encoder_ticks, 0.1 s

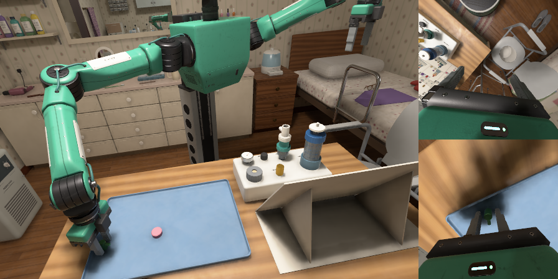R joints 77 88 -103 77 -85 64 123, 427 -739 24, 0 0 -100, -70 71 0, 32. L joints 121 39 -102 91 -66 97 -129, 597 211 414, 0 0 -100, 0 100 0, 110. Torso joints 644. Base. Camera 928 -697 579, -69 49 -53, 62 78 -8
2923,3047,871,2927,1086,2776,3453,32,3422,2493,887,3088,1294,3154,583,110,644,0,0,2048

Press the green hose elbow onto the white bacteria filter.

2923,3047,871,2927,1086,2776,3453,32,3422,2493,887,3088,1294,3154,583,110,644,0,0,2048
